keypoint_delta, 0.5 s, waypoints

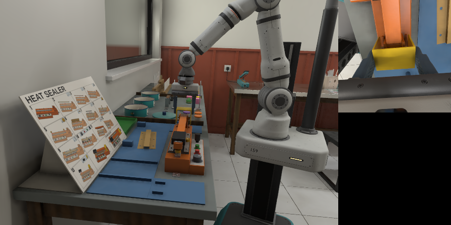R 74 275 1016, 0 100 0, -99 0 11, 65. Base. Camera 1201, 1 27 96, 100 -3 0

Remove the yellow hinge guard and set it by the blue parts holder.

R501457502491500500510500498 B500500500
